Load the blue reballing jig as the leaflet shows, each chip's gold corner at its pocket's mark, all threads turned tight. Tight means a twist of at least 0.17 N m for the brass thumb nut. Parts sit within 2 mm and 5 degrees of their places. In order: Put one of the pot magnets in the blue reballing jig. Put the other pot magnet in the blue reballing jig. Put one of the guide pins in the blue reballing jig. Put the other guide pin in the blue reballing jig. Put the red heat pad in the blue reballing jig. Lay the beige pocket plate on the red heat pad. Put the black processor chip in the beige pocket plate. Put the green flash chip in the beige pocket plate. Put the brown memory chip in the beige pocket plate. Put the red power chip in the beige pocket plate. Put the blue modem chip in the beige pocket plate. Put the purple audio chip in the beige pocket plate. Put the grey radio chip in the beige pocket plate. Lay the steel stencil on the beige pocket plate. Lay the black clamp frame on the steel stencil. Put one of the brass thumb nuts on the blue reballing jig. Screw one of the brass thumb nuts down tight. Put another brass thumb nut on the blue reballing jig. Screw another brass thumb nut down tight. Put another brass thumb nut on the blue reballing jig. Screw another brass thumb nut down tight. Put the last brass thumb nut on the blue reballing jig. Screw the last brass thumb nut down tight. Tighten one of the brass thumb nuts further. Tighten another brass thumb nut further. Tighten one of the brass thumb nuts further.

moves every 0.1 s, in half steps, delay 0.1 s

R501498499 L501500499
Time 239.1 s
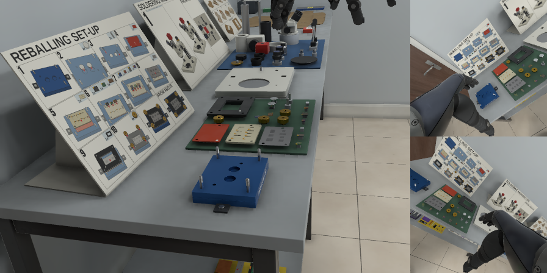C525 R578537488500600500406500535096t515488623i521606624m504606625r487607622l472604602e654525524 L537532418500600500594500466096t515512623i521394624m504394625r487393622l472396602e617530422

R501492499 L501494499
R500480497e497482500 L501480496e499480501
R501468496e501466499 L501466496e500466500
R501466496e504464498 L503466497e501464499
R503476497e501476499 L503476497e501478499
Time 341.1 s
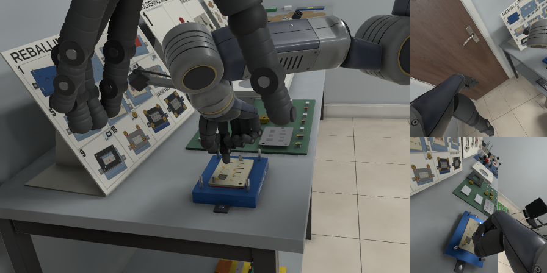C525 R496584407501600502537498593000t525548582i516553626m506544577r490540571l477539564e561542400 L491525312500600500596500472096t515512623i521394624m504394625r487393622l472396602e525495372

R498500496t497497498m500500498l500500498
R490502482496502502500i500497499
R486510474t498498499i500499500
R492524482
R500528494499498501500
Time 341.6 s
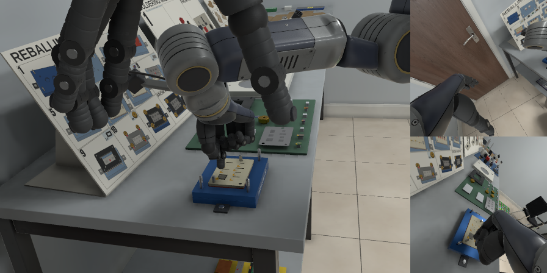C525 R494586404500600500538499593000t521544580i517548625m506544574r490540566l477538560e559540398 L491525312500600500596500472096t515512623i521394624m504394625r487393622l472396602e525495372

R503516500
hold
hold
hold
R501502501
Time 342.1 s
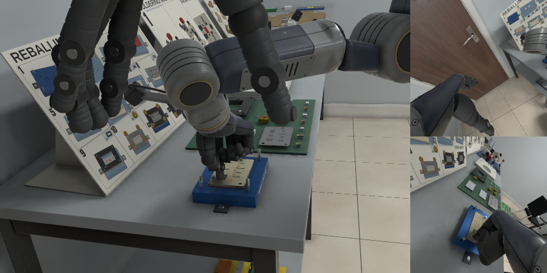C525 R494589403500600500537500593000t521544580i517548625m506544574r490540566l477538560e559540398 L491525312500600500596500472096t515512623i521394624m504394625r487393622l472396602e525495372

R501506501
hold
hold
R503500503
R504500504
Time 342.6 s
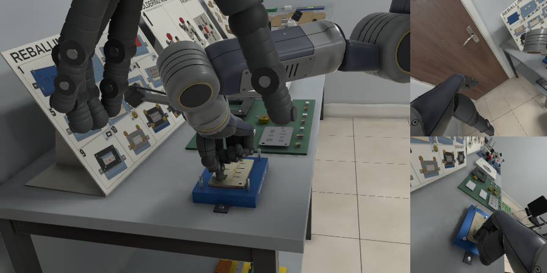C525 R494590404500600500537500593000t521544580i517547624m506544574r490540566l477538560e559541398 L491525312500600500596500472096t515512623i521394624m504394625r487393622l472396602e525495372

R503500506
R503500506
Ri500502501
hold
R501494501
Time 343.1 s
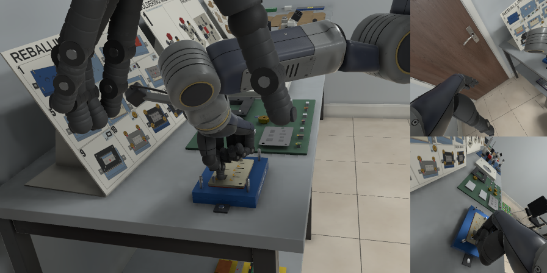C525 R494590405500600500537500593000t521544580i518547624m506544574r490540566l477538560e560541399 L491525312500600500596500472096t515512623i521394624m504394625r487393622l472396602e525495372

R501488501
R503482500
R504478498i500501500
R510482495
R517488494
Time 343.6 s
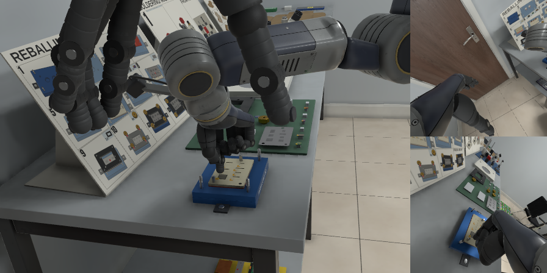C525 R495586404500600500537500593000t521544580i518546624m506544574r490540566l477538560e560541399 L491525312500600500596500472096t515512623i521394624m504394625r487393622l472396602e525495372

R514494497i499502501
Ri499502501
hold
hold
Rt500500502i499504501
R503498500t499498518i498518504
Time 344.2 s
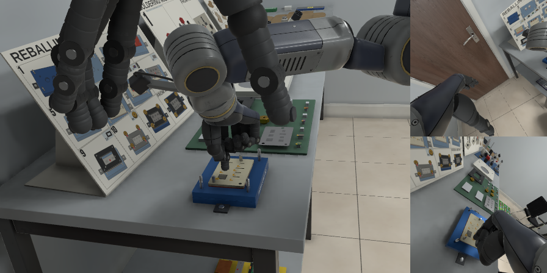C525 R497585404500600500537500593000t521544580i517547624m506544574r490540566l477538560e561542399 L491525312500600500596500472096t515512623i521394624m504394625r487393622l472396602e525495372

Rt497481538i497538504l501500500
Rt495458541i498546501
Rt496448525i500543496
Rt498462507
Rt499481499
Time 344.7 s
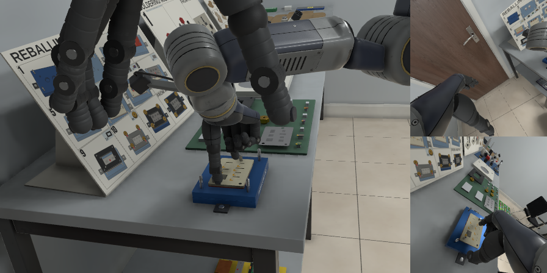C525 R497585404500600500537500593062t516495625i515601625m506544574r490540566l478538560e562542399 L491525312500600500596500472096t515512623i521394624m504394625r487393622l472396602e525495372

Rt499492498
hold
Rt500504501i500498501
R506496505500490500500t500514501i499490501
R512494511500472500500t500516500i499488501
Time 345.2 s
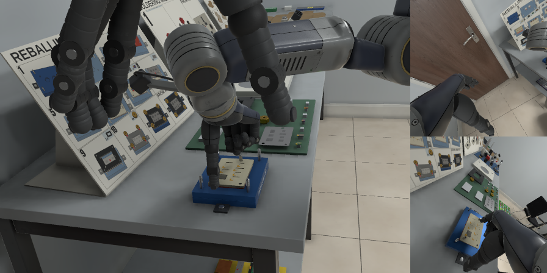C525 R497585404500600500534500594064t515493624i515600625m506544574r490540566l478538560e562542399 L491525312500600500596500472096t515512623i521394624m504394625r487393622l472396602e525495372

R519494518500456500500t500513497i500488497
R525496523500444500500t500510491i500490491
R528498526500436500500t501511484i501487483
R528500526500436500500t501509486i501489485
R528500526500436500500t501511490i501490491
